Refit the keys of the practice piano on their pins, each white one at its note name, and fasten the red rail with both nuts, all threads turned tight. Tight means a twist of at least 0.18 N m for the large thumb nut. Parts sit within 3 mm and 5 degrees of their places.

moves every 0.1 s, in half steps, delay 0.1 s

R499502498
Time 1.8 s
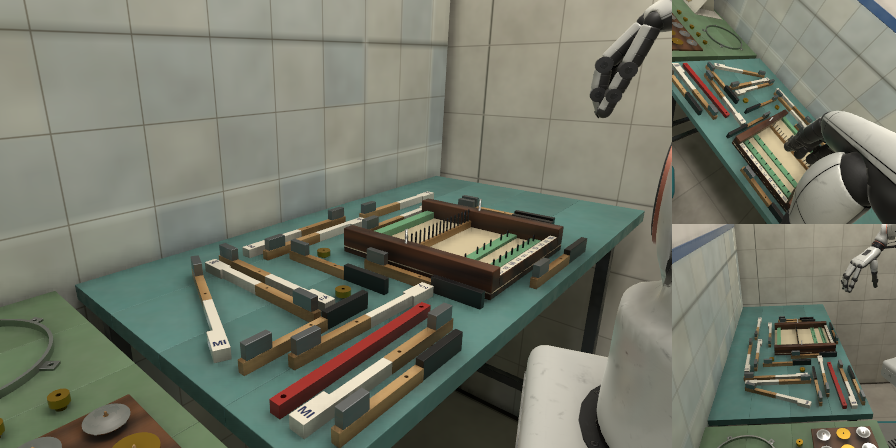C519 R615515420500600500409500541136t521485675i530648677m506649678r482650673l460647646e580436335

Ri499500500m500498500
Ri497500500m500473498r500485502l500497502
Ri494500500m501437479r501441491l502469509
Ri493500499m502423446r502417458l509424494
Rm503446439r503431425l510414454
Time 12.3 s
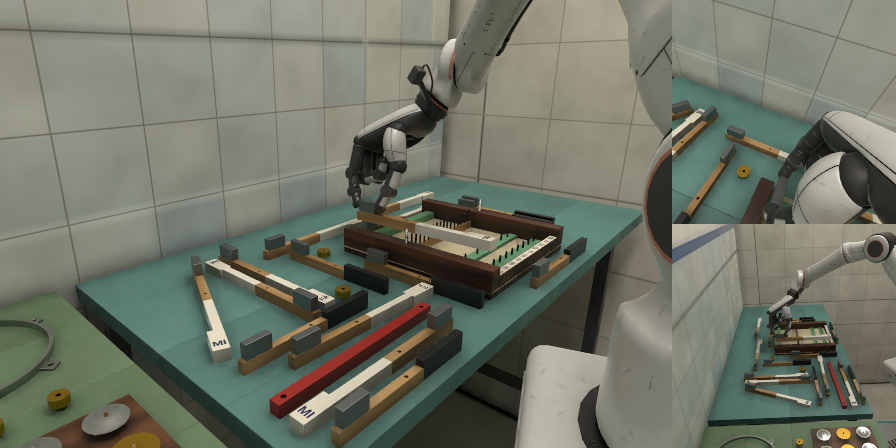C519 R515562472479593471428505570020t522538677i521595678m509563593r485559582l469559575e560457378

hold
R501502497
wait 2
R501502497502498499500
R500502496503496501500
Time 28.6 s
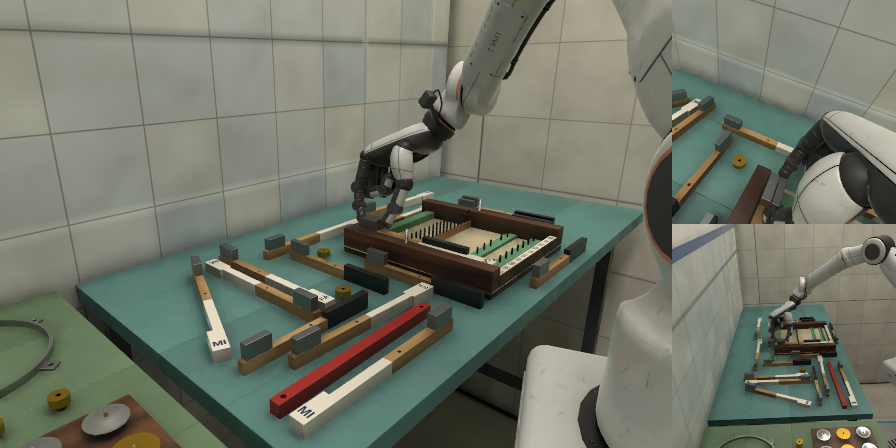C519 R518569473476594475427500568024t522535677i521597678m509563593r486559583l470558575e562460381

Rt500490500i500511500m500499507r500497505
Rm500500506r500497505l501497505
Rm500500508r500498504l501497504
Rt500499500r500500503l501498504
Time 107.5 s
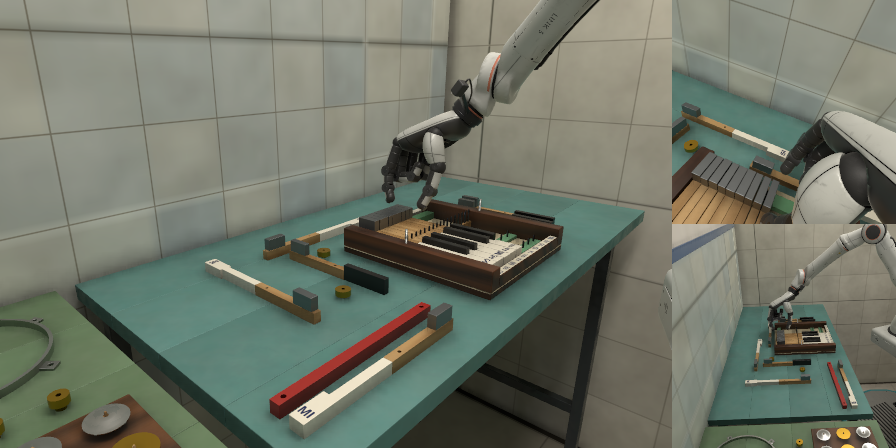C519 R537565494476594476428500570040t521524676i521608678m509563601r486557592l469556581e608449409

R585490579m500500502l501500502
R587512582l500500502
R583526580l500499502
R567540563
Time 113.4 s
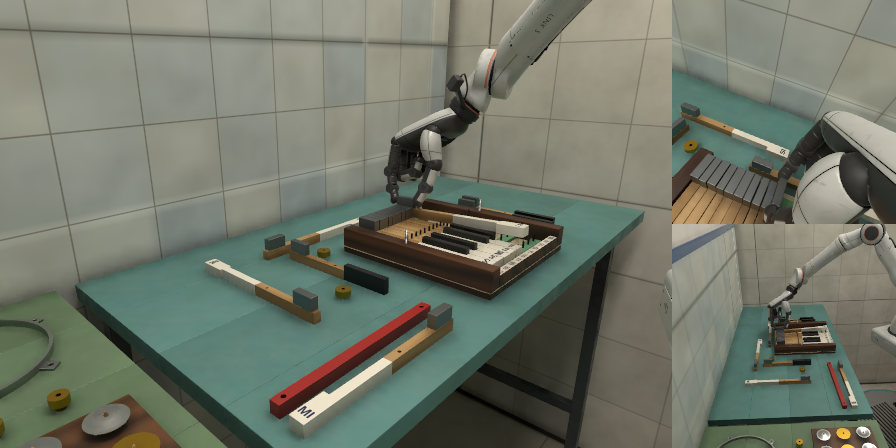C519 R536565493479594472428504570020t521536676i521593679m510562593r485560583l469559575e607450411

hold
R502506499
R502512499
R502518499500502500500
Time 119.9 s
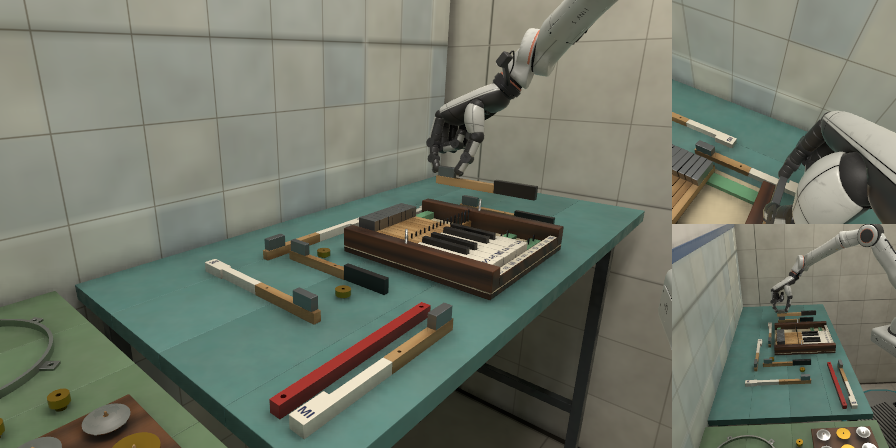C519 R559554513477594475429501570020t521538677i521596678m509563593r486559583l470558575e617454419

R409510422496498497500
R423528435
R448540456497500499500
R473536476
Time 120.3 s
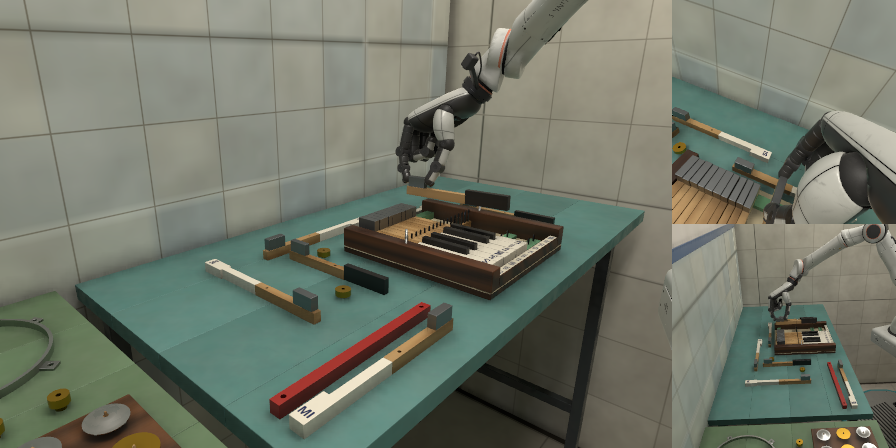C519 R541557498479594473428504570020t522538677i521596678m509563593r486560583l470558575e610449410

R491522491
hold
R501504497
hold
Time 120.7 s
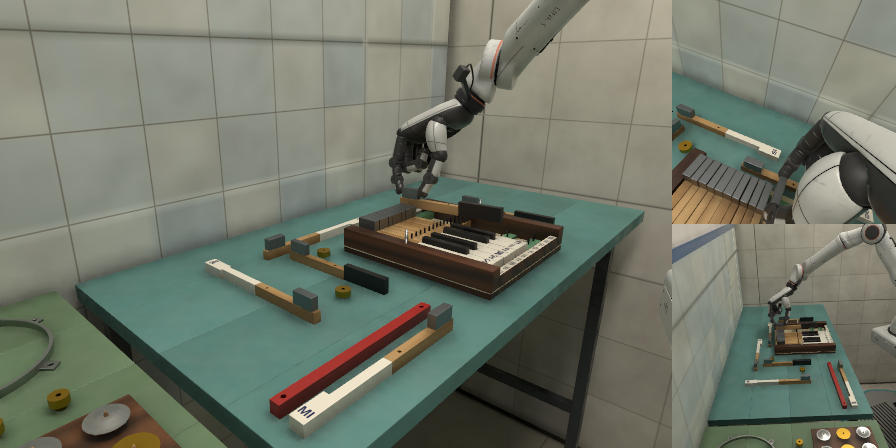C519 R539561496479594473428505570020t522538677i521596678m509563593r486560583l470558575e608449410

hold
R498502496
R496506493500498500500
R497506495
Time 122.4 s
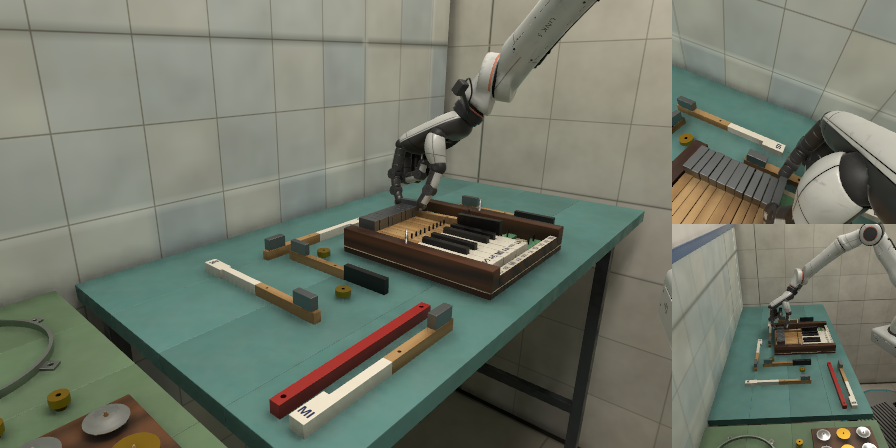C519 R539568495480594473428504569020t522538677i521596678m509563593r486560583l470558575e607451412

R504508498504500503500
R503504496504500503500
R501502497504500503500
R501502497
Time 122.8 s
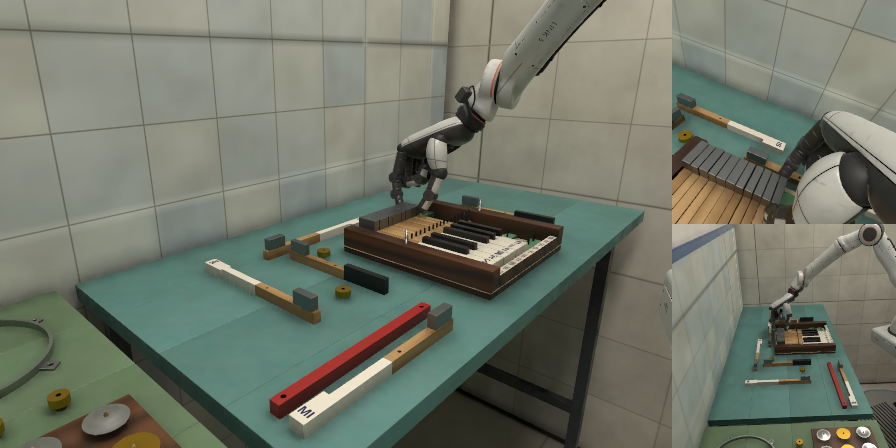C519 R539570495478594475428501569020t521538677i521595678m509563593r486560583l470558575e608451413

R501500497501500502500
hold
hold
R500502500496502497500
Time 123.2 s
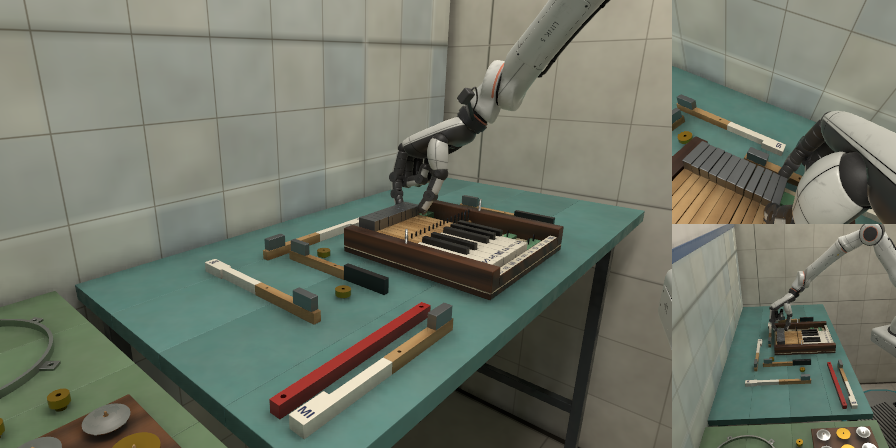C519 R539570495477594476428500569020t521538677i521595678m509563593r486560583l470558575e608451412

R498502501
hold
R502502499
hold
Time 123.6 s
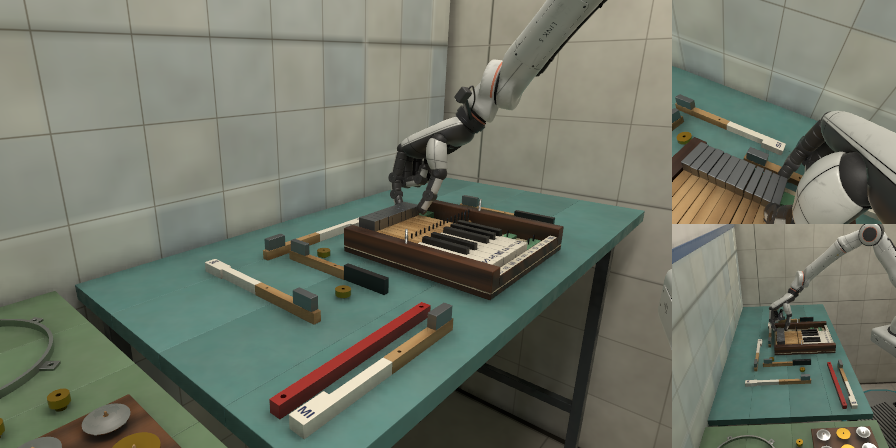C519 R539570495477594475428502570020t521538677i521595678m509563593r486560583l470558575e608451413

hold
hold
R501500497501500502500t500503499i500497499
Rt500499500i500499500
Ri500501500
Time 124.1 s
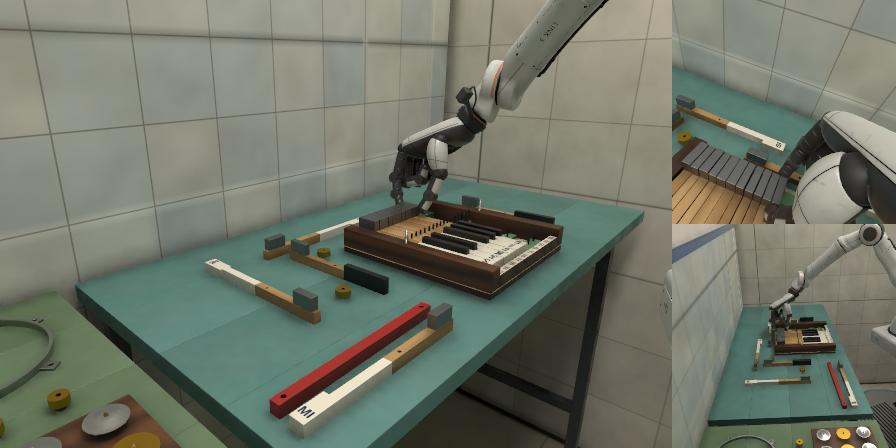C519 R539570495477594475428501570020t521538677i521596678m509563593r486560583l470558575e608451412

R500500500t500499500i500502500
Rt500498500i500503500
Rt500497500i500503500
Rt500491500i500508500m500500503r500499503l500499502
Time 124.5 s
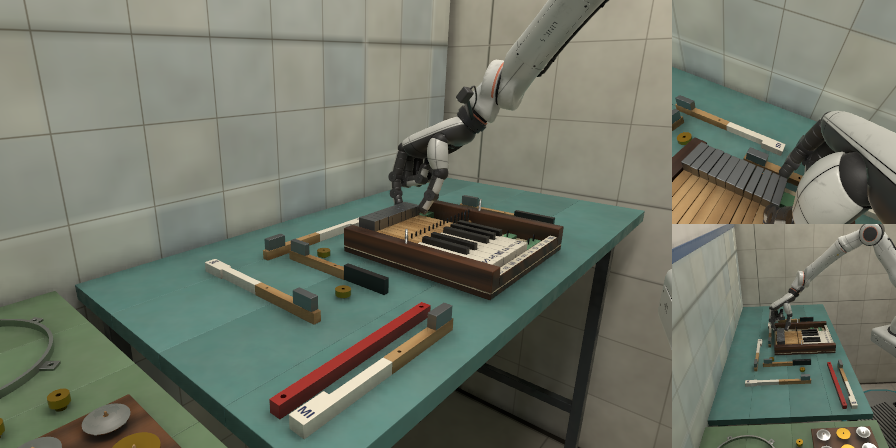C519 R539569495477594475428501570024t521536677i521599678m509563593r486560583l470558575e608451412

Rt500489500i500509500l500500504
Rm500499510l500499505
R499500498t500499500i500499500m500500508r500500503l500500504
R491490496502496499500t501497500i500503500m500499507
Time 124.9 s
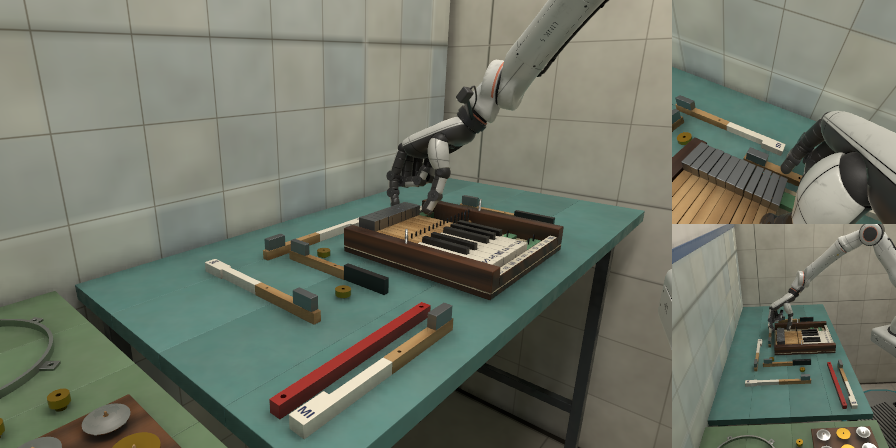C519 R539569495477594475428501570038t521526677i521607678m509562598r486559586l469557579e608451412

R478476494503490496500t501496500i500504500m500500503r500500503l501500502
R444462485506474494500i500505500r500500503l501500502
R410458477511458494500m500500501r500500503
R385472465514446492500t500499500r500500503l500499502
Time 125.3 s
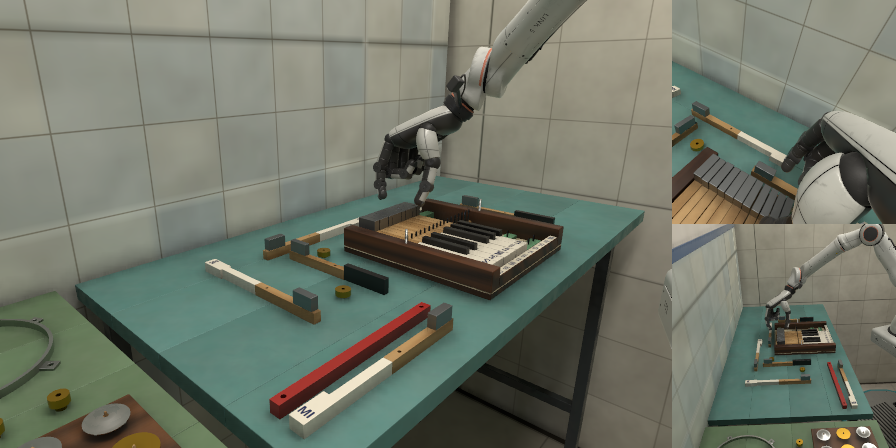C519 R530563493483595476419500559043t522522677i521611678m509562605r486559590l469557582e606451411

R374488458517438493500r500499502
R372498450518434495500r500499502l501499501
R380500448518434499500
R389500447517434502500
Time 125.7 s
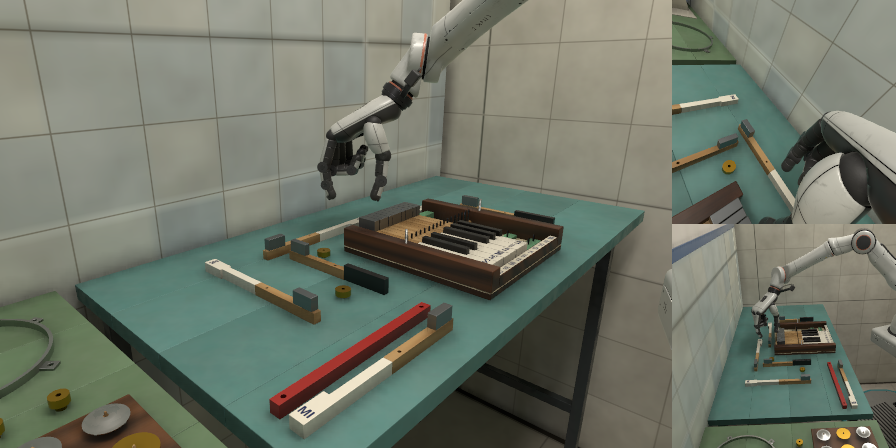C519 R508561485497598482402501522044t522521677i521611678m509562605r486558593l469556584e593458414

R400502448518434504500
R410502449518434508500
R418504451516434509500
R429516455515436510500
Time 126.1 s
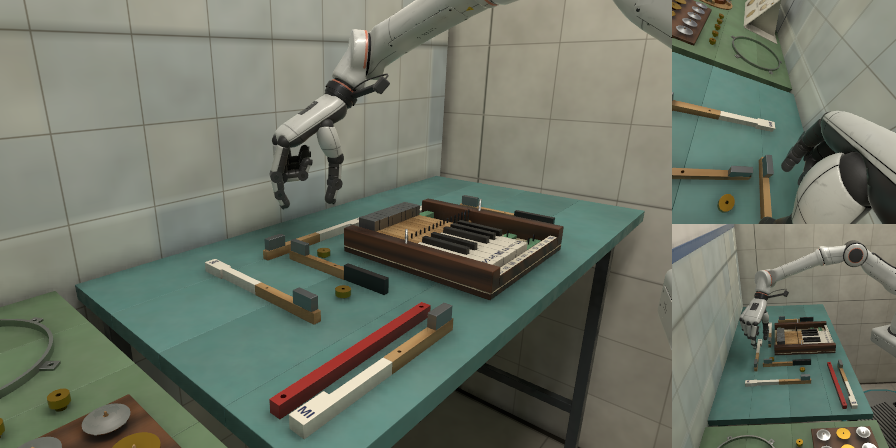C519 R483560474501600499406501465044t522521677i521611678m509562605r486557593l470556584e579469416

R440530462511442512500
R458542473508456510500
R474546482504470507500
R489534492501484506500
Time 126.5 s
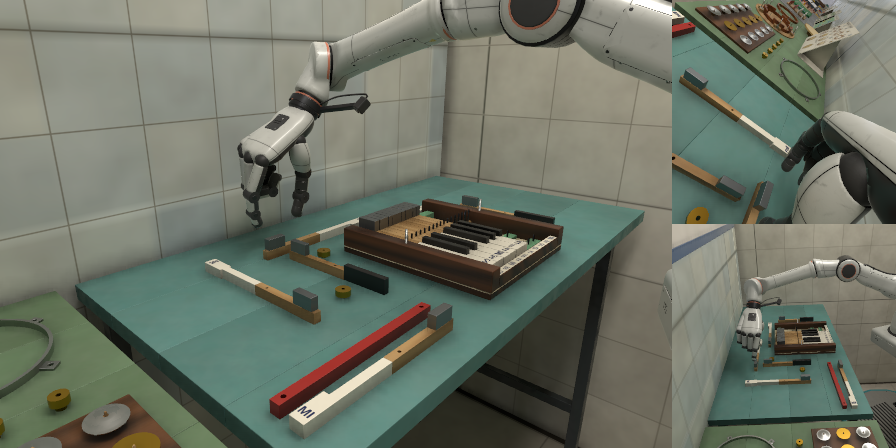C519 R470567467494600507427501432044t522521677i521611678m509562605r486557593l470556584e568484417

R498520496
hold
R502504499
hold
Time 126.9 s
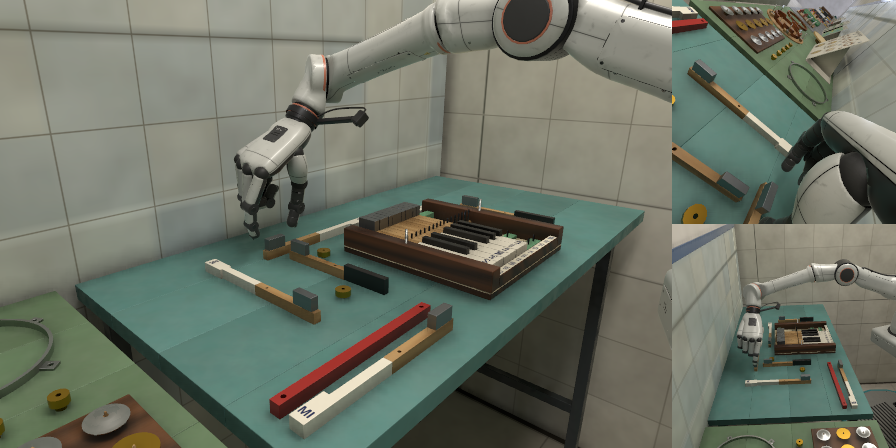C519 R469571466492599507430499428044t522521677i521611678m509562605r486557593l470556584e566488418

hold
R502506499t500504500i500497500
R503514501502500499500t500506500i500495500
R503524501i500495500
R502530499t500505500i500495500
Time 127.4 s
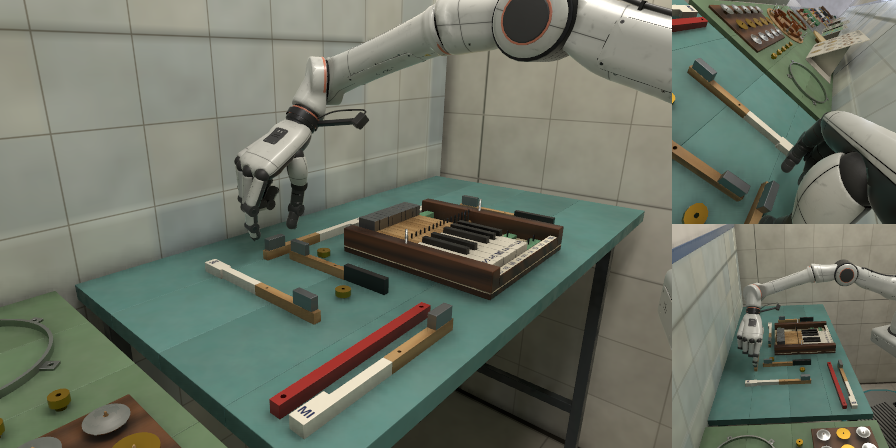C519 R469572466492599507430499428041t522523677i521610678m509562605r486557593l470556584e566489418

R502524499500500500500t500505500i500495500
R502512499i500495500
R502504499t500505500i500495500
Rt500504500i500495500
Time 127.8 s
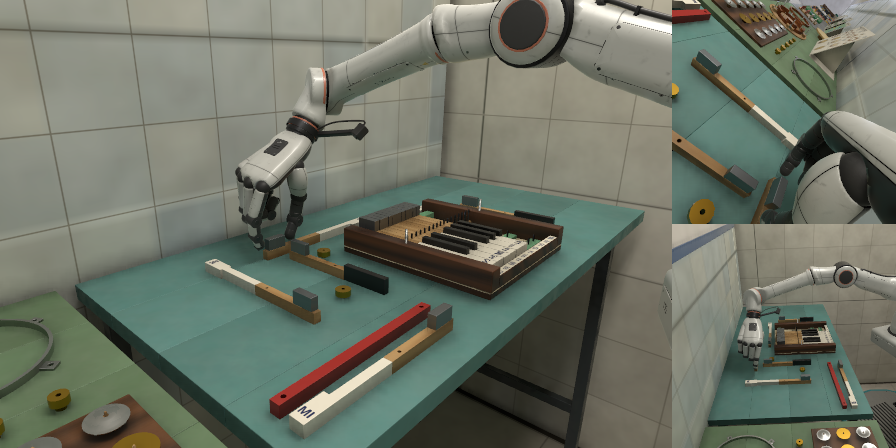C519 R470577467492599507430500428031t522530677i522603678m509562605r486557593l470556584e566490419

Rt500504500i500495500
Rt500504500i500495500
Rt500505500i500495500
Rt500505500i500495500
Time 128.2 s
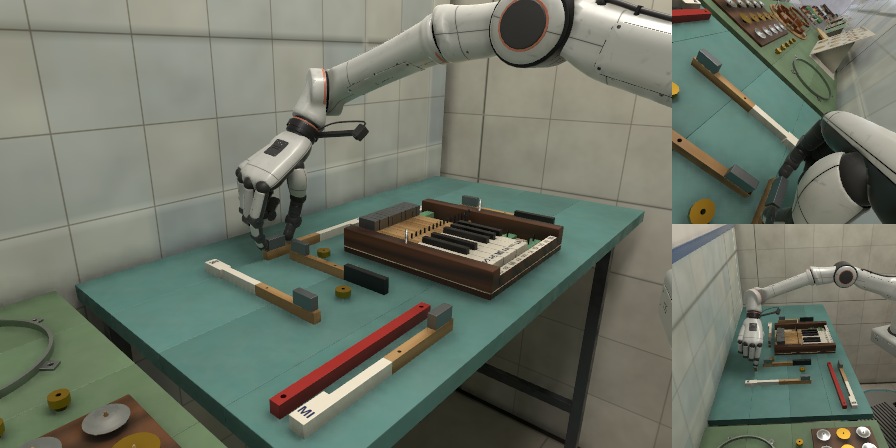C519 R470577466492599508430500428024t522534677i522598678m509562605r486557593l470556584e566490419

Rt500501500i500499500
Rt500504499i500495499m500500499r500500499l500500499
Rt500505498i500494498m500499495r500500496l500500496
Rt500507498i500492498l501500496
Rm500500495r500500496l501501496
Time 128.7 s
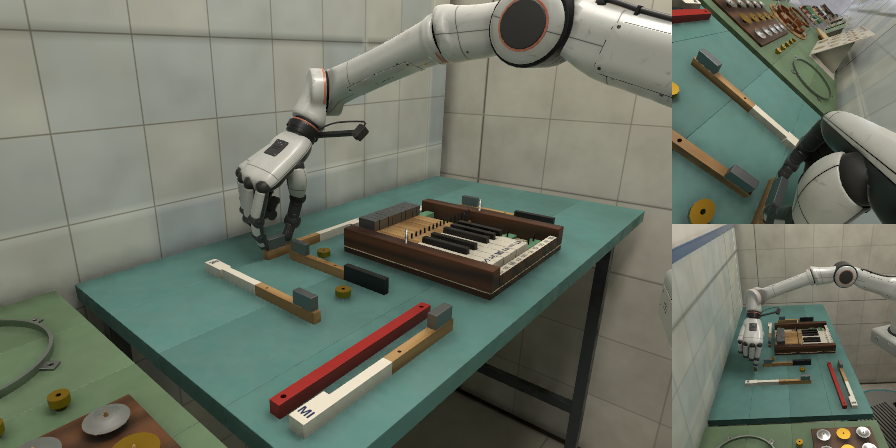C519 R470577466492599508430500428020t521537677i522594678m509561602r486557591l470556582e566490419

R502490499m500500495r500500496l501501496
R502474499500502500500i501494499r500501496
R506446503500508500500m500500496r500501496l500501497
R516424507500516500500
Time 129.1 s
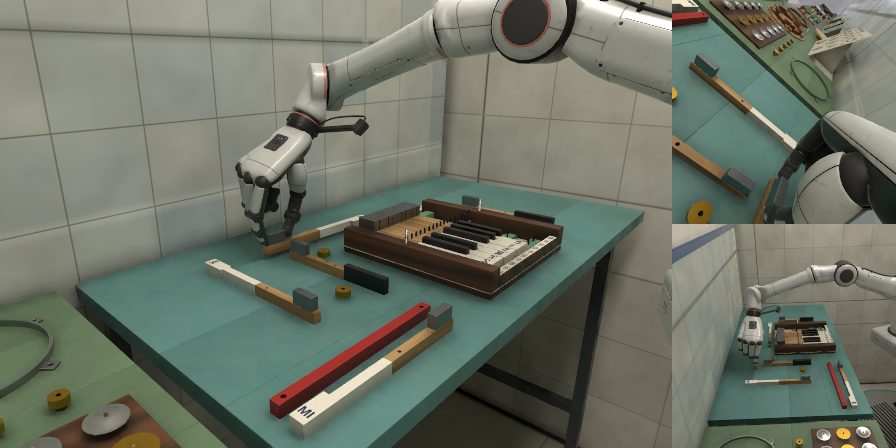C519 R470573467492599507429500429019t521537676i521594678m509561596r486558586l470557577e566489418

R533418518502530499500m500501497r499501498l500501498
R549422526501544497500
R566440537501556497500m500501499r500502498
R576466543501564497500
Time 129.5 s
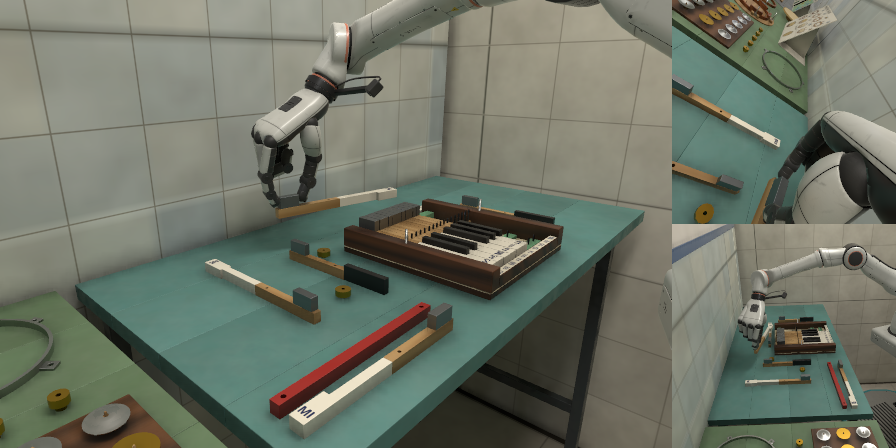C519 R476558470495599509416501446020t521537676i522594678m509562593r486558583l469558575e574472414

R586486548501566497500
R595494552504568498500
R605500554503568496500
R613500552503566496500
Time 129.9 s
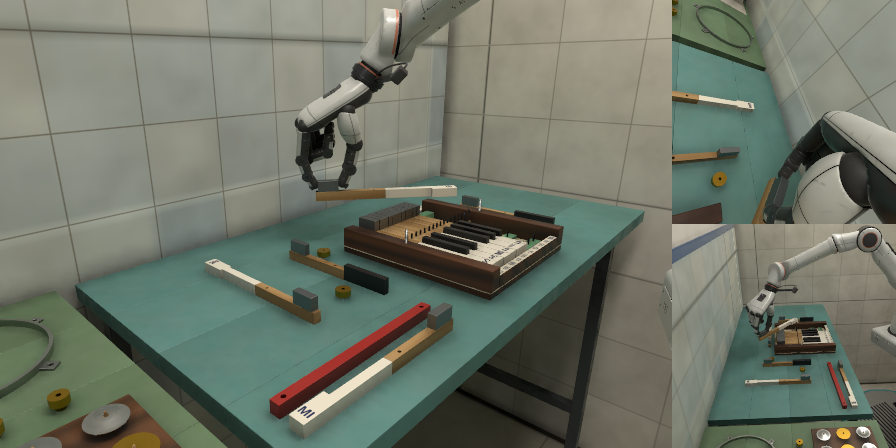C519 R495553481501600510400502494020t521537676i522594678m509563593r486560582l469558575e588455406

R623500553503566496500
R627500551502566495500
R625506545502562495500
R614514537502554495500
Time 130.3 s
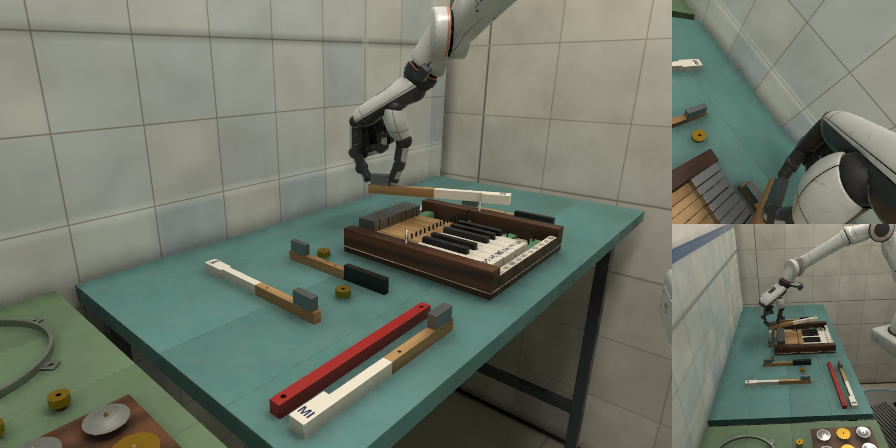C519 R525553494507600506413503549020t521537676i522594678m509563593r486560582l469558575e600445400

R583528525502538495500
R549540514502522495500
R523538504
R507526501500502496500
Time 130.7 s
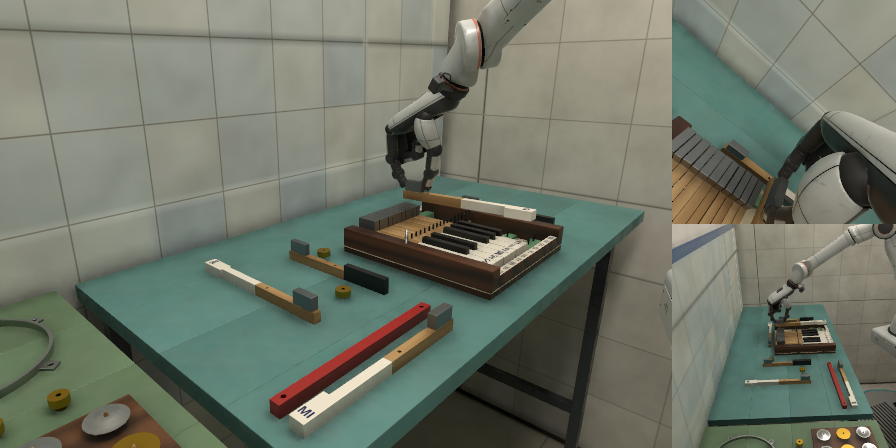C519 R541559498509600504428504570020t521537676i522594678m509563593r486560582l469558575e605443397

R500514500
hold
hold
R495502496
